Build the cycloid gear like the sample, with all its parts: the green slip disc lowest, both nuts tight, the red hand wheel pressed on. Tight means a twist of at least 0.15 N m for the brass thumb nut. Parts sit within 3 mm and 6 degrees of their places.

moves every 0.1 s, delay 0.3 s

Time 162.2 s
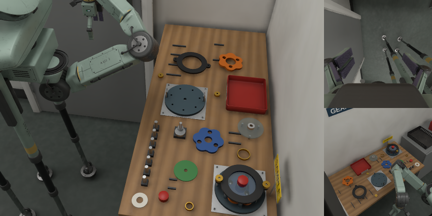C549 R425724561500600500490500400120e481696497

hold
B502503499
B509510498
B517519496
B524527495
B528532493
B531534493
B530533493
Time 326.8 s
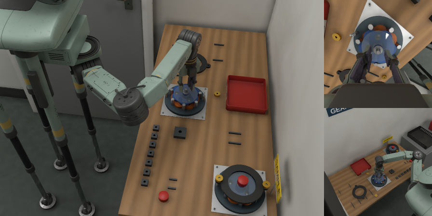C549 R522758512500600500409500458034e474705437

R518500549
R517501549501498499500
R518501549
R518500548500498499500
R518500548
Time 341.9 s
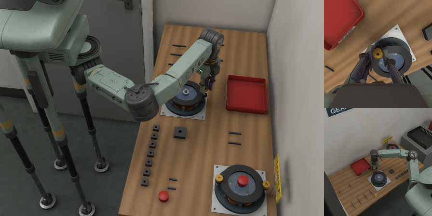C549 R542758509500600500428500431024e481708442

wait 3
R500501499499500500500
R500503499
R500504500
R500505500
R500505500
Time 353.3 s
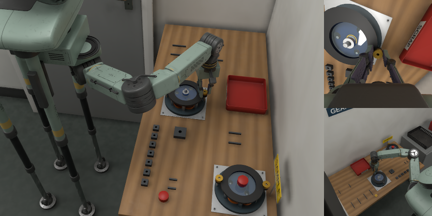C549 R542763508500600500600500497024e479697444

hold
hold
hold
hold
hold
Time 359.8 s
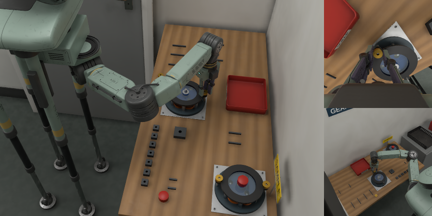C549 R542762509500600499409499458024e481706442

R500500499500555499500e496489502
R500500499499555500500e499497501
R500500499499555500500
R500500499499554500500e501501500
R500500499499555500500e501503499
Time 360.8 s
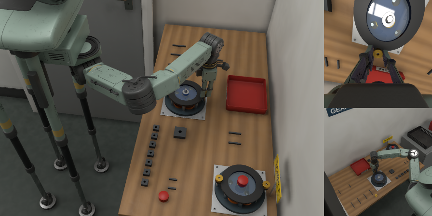C549 R542762509500600500495500600024e479700443

R499499499500554500500
R500499499500554500500e500500500
R500499500499555500500e501502500
R500499500499554500500
R500499500500554500500
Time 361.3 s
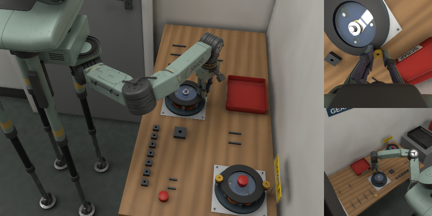C549 R542762508500600500589500546024e479701443

R500499500500541500500
R500499500500521500500
hold
hold
R500499500500500500515
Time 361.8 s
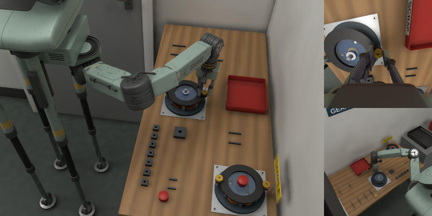C549 R542763508500600500593500464024e478697444

R500500500500500500508
hold
hold
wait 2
R500500500500496500500
R500500500500477500500
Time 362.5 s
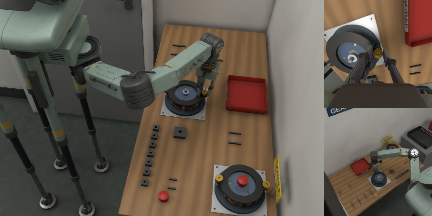C549 R542763508500600500591500459032e478696444

R500500500500457500500e504516495
R500501500500447500500
R500501500500446500500
R500500500500446500500
R500500500500445500500
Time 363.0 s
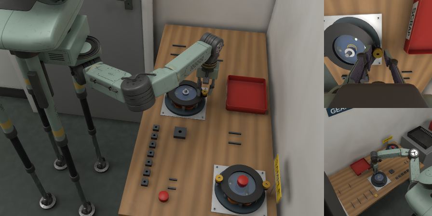C549 R542762508500600500600500503032e480702443

R500500500500445500500
R500500500500446500500
R500500500500445500500
R500500500499445500500e504515499
R500500500499446500500
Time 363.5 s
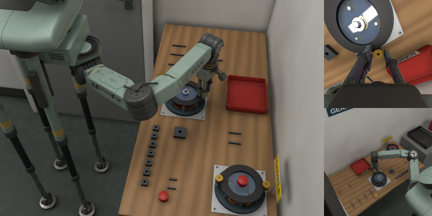C549 R542763508500600500558500581032e481707442

R500501500500446500500
R500500500500446501500
R500500500500446501500
R500500500500445500500e500500500
R500500500500446500500e498493500
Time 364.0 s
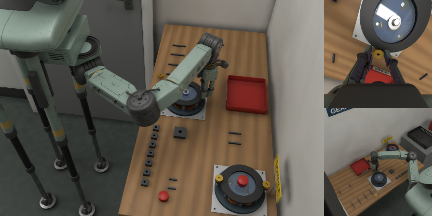C549 R542763508500600500460500592032e483714441

R499499500500446500500
R500500500500447500500
R500501500500446500500e501504500
R500500500500445500500e498492500
R500499500500446500500
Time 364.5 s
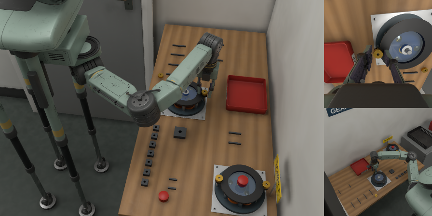C549 R542762508500600500401500513032e483715441

R500500500500445500500
R500501500500445500500
R500500500499446500500e500495501
R500500500499446500500e499491501
R500500500500446501500
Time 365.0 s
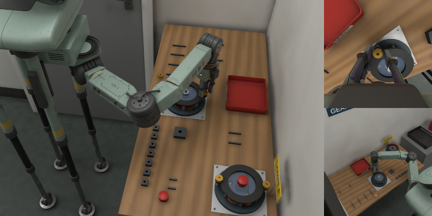C549 R542763508500600500438500421032e483716441

R500500500500446501500
R500500500500449500500
R500500500500468500500
R500500500500490500500
hold
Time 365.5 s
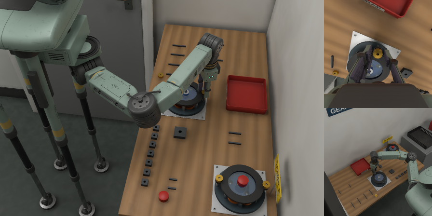C549 R542763508500600500545500411032e483717441

R500500500500500500483
hold
hold
hold
hold
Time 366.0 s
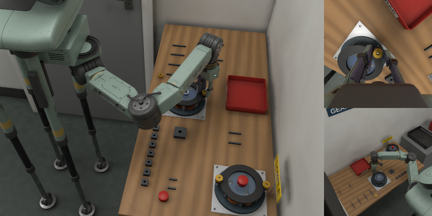C549 R542762508500600500560500420032e484718441

hold
hold
hold
R500500500500504500500
R500500500500523500500
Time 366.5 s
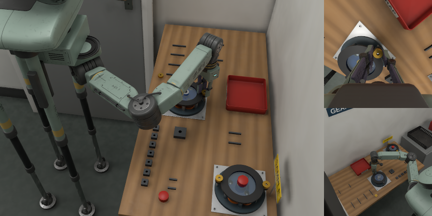C549 R542763508500600500560500420024e484718441

R500500500500543500500
R500500500500552500500
R500500500500553500500
R500500500500554499500
R501500499499554499500
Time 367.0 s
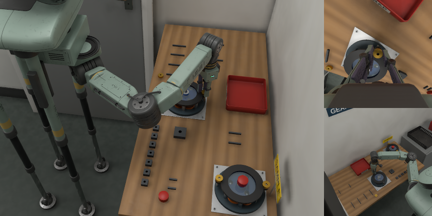C549 R542763508500600500529500404024e483716441

R501500499500554500500
R501500499500555500500
R500500499500555500500
R500500499500554500500
R500500499499554500500
